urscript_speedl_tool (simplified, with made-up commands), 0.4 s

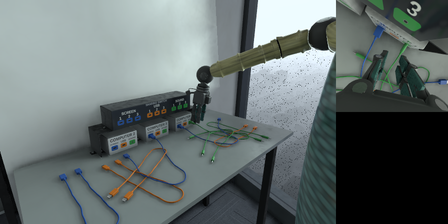R 150 355 1019, -13 99 9, 58 0 82, 32. Camera 430, -1 30 95, 100 2 0

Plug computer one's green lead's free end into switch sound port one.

speedl(in_tool([-0.020, -0.070, -0.006, 0.12, -0.13, -1.11]), a=5)
rq_move(183)
